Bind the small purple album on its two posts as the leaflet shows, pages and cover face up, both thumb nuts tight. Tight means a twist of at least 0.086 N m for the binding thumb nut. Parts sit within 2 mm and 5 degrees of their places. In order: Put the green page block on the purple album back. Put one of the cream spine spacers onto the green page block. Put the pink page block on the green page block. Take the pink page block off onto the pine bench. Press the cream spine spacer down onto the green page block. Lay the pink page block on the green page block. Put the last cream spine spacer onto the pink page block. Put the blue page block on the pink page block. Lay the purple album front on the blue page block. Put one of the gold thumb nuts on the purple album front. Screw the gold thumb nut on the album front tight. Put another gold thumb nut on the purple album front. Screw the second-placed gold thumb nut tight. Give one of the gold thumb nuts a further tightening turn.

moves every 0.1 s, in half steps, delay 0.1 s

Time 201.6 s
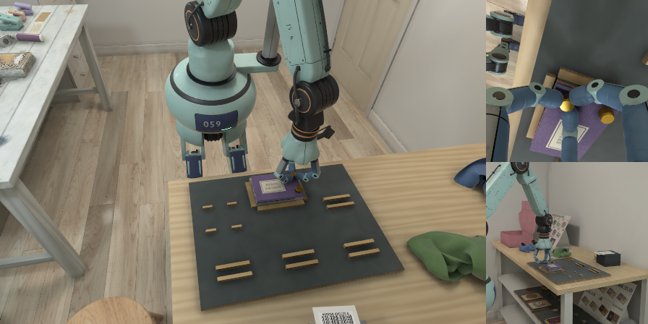C546 R537643378500600500506500400012t500486632i513504632m490510632e506510418

hold
Ri480498487m512482486
R500500500500500500500t500510493i482498488m511484488
R500498500500494500500t500504498i492499496m505494496
R498498501500484500500t500499500i501500500m500501500
R498494501500472500500t500497500i503501500m498502500
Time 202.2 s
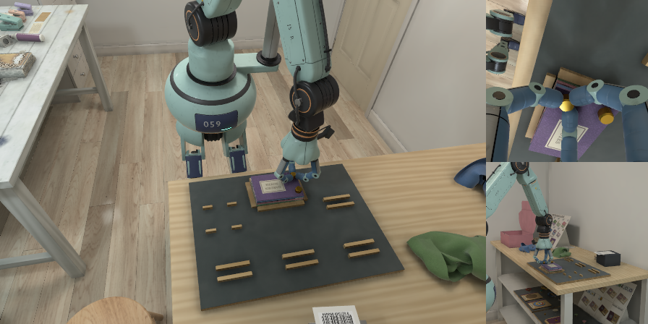C546 R537643378500600500508500400011t500486632i513504632m490510632e506510418

R500490500500464500500t500495500i504502500m496503500
R501482498500472500500t500494500i504504500m494502500
R502476493500482500500t500496500i502504500m495500500
R502480487502468499500t500499500m496499500
R503490480502442499500i500502500m498498500
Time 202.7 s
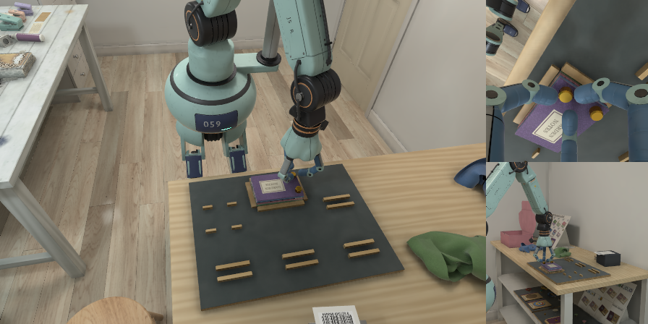C546 R537638377500600500535500406024t500480632i518508632m484512632e505508420

R505496480500422500500
R503500482500414500500
R504500484500412500500
R502500487500410500500
R502500485500408500500
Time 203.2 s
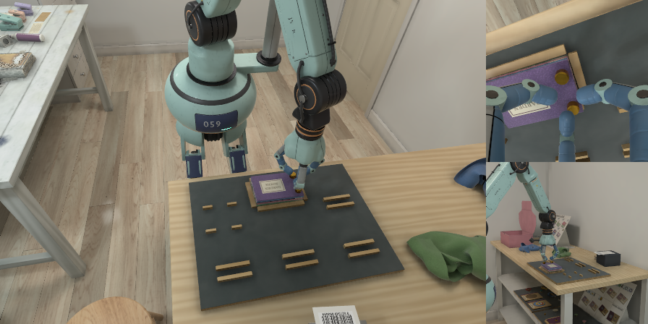C546 R538638373500600500586500449024t500480632i518510632m483510632e505509418

R504500484500410500500
R505504480500414500500
R504508478500424500500
R504518484500452500500
R502528491
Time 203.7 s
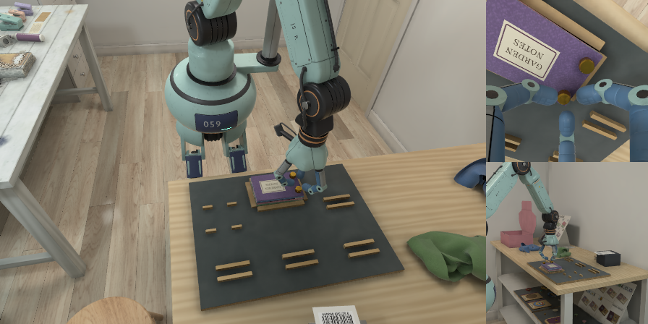C546 R539639367500600500595500532024t500480632i518510632m483510632e506512415

R499524498
hold
hold
hold
Rt500505500i496498500m504498500
